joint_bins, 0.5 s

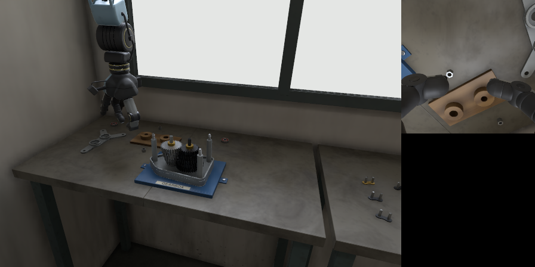R joints -53 69 -4 96 16 14 -53, 473 494 101, 1 2 -100, 2 100 2, 44, tips 0 -35 158, 30 124 157, 0 32 160, -30 126 156. Torso joints 837. Camera 147 -300 463, 57 70 -43, 78 -63 1

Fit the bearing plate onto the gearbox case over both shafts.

111 152 135 81 104 149 95 73 128 128 128 128 128 128 128 128 128 128 128 128 127
